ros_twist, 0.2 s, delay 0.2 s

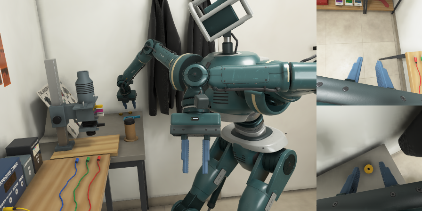R 50 -814 50, -34 -36 -87, -72 69 1, 46. L 497 354 238, 36 35 -87, 70 -71 0, 32. Base. Camera 884 834 562, -51 -81 -27, -83 55 -7

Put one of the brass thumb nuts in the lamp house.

right_twist: {linear: {x: -0.003, y: -0.006, z: -0.062}, angular: {x: 0.00, y: 0.00, z: 0.00}}
right_gripper: {position: 0.046}
left_twist: {linear: {x: 0.000, y: 0.000, z: 0.000}, angular: {x: 0.00, y: 0.00, z: 0.00}}
left_gripper: {position: 0.032}
cmd_vel: {linear: {x: 0.000, y: 0.000}, angular: {z: 0.00}}
